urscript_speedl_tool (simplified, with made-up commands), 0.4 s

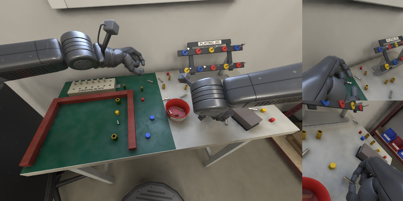R 205 395 245, -2 100 3, 88 0 48, 0, tips 18 36 106, 19 54 108, 7 44 68, -10 40 60, -21 40 54. L -32 268 386, 68 73 0, -6 6 -100, 11, tips 17 -28 106, 17 -65 108, 6 -43 74, -10 -40 66, -22 -39 60. Base. Camera 405, -1 76 64, 100 2 0

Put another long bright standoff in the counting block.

right: speedl(in_tool([0.198, 0.008, -0.083, 0.17, 0.72, -0.82]), a=5)
right: rq_move(254)
right: set_thumb([0.000, 0.000, 0.000])
right: set_index([0.000, 0.000, 0.000])
right: set_middle([0.000, 0.000, -0.010])
right: set_ring([0.000, 0.002, -0.004])
right: set_little([-0.003, 0.002, -0.006])
left: speedl(in_tool([0.000, 0.000, 0.000, 0.00, 0.00, 0.00]), a=5)
left: rq_move(225)
left: set_thumb([0.000, 0.000, 0.000])
left: set_index([0.000, 0.000, 0.000])
left: set_middle([0.000, 0.000, 0.000])
left: set_ring([0.000, 0.000, 0.000])
left: set_little([0.000, 0.000, 0.000])
set_base([0.000, 0.000, 0.000])
